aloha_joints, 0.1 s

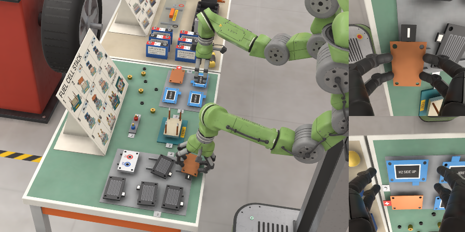R joints 22 -13 60 53 136 125 25, 468 -350 57, 0 0 -100, 1 100 0, 108, tips 18 -62 147, 18 62 147, -18 62 147, -18 -62 147. L joints -6 -26 43 86 144 109 -32, 447 160 22, 21 -1 -98, 98 -5 21, 48, tips 18 33 135, 18 -31 134, -18 -31 134, -18 31 134. Torso joints 818. Base. Camera 400 1306 1296, 8 -73 -67, -99 -15 5
[-0.110, -0.460, 0.751, 1.493, 2.515, 1.907, -0.556, 0.38, 0.018, 0.033, 0.135, 0.018, -0.031, 0.134, -0.018, -0.031, 0.134, -0.018, 0.031, 0.134, 0.377, -0.234, 1.056, 0.932, 2.377, 2.185, 0.434, 0.85, 0.018, -0.062, 0.147, 0.018, 0.062, 0.147, -0.018, 0.062, 0.147, -0.018, -0.062, 0.147, 0.818, 0.000, 0.000, 0.000]

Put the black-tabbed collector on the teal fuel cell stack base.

[-0.165, -0.404, 0.853, 1.427, 2.394, 2.125, -0.612, 0.26, 0.018, 0.022, 0.132, 0.018, -0.015, 0.128, -0.018, -0.015, 0.128, -0.018, 0.016, 0.129, 0.378, -0.234, 1.055, 0.932, 2.377, 2.184, 0.434, 0.86, 0.018, -0.062, 0.147, 0.018, 0.062, 0.147, -0.018, 0.062, 0.147, -0.018, -0.062, 0.147, 0.818, 0.000, 0.000, 0.000]
